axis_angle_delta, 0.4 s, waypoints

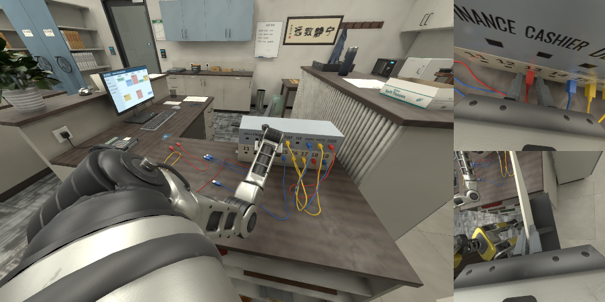R 452 -323 329, 4 58 -82, 77 -54 -34, 4. L 572 445 65, 41 41 -82, 71 -71 0, 28. Base. Head 55 35. Camera 91 72 502, 47 67 -57, 82 -57 0

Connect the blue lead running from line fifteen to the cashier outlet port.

right position: -0.1 0.0 0.2; rotation: 0.65 0.76 -0.04 0.5; gripper: 0.0
left position: -2.4 -2.4 3.8; rotation: -0.02 -0.14 0.99 1.0
